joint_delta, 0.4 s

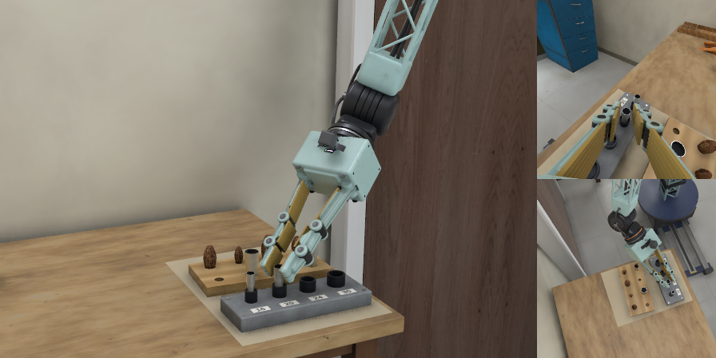R joints 45 57 103 -88 -47 -155, 805 -433 860, 69 34 -64, 44 -90 0, 27. Torso joints 166. Camera 1323 561 1311, -43 -86 -27, -90 44 1

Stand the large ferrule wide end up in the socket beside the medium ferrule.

R534473540518509483503
